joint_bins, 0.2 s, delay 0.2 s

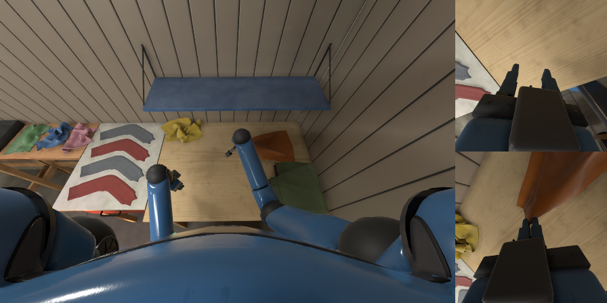R joints -21 14 98 -14 -90 55, 582 -79 144, 44 -9 -90, -56 -81 -19, 7. L joints 8 -16 130 1 -103 -47, 366 252 123, 21 1 -98, -62 -77 -14, 50. Torso joints 717. Base. Head 0 58. Camera 99 0 848, 53 0 -85, 0 -100 0

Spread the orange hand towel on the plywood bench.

117 125 135 127 123 127 20 128 128 128 128 128 128 135 128 128 128 128 128 128
